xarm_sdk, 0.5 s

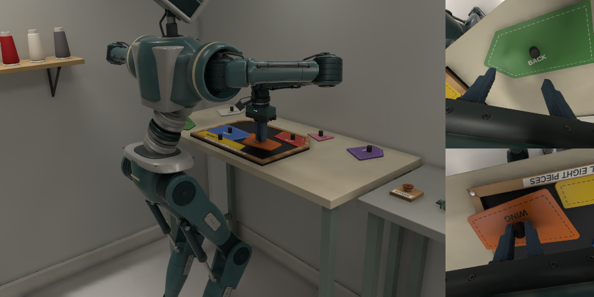R 272 -159 70, 0 0 -100, -3 100 0, 17. L 291 349 71, 0 -1 -100, 72 69 0, 75. Base. Camera -720 -1245 575, 56 75 -35, 79 -61 -4
right.set_servo_cartesian([272.4, -159.1, 69.7, 179.9, 0.1, -178.1])
right.set_gripper_position(132)
left.set_servo_cartesian([291.0, 348.8, 70.7, -179.7, 0.5, 133.9])
left.set_gripper_position(578)
base.move(0.0, 0.0, 0.0)

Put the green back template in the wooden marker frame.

right.set_servo_cartesian([267.8, -146.1, 51.6, 179.9, 0.2, -187.4])
right.set_gripper_position(81)
left.set_servo_cartesian([277.7, 389.2, 54.5, -180.1, -0.2, 134.1])
base.move(-0.2, 0.0, 0.0)
